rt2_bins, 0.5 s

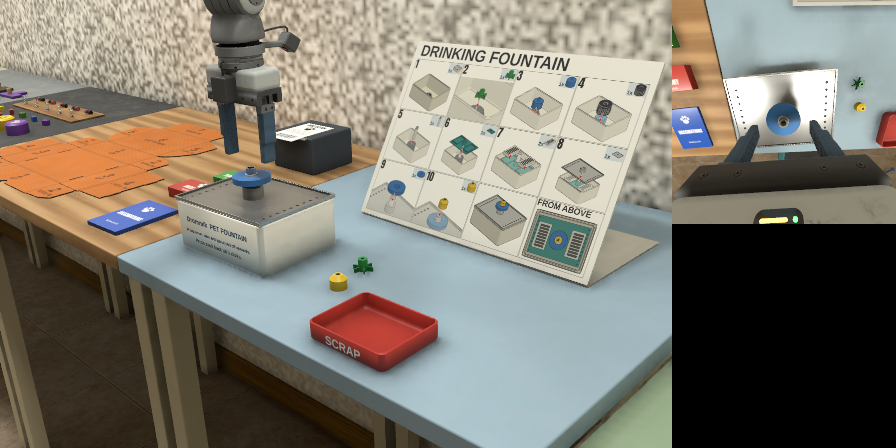R 635 252 154, -1 0 -100, 19 -98 0, 72. Camera 150 -690 444, 52 77 -37, 82 -57 -6

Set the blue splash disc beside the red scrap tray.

0 128 129 122 128 128 128 88
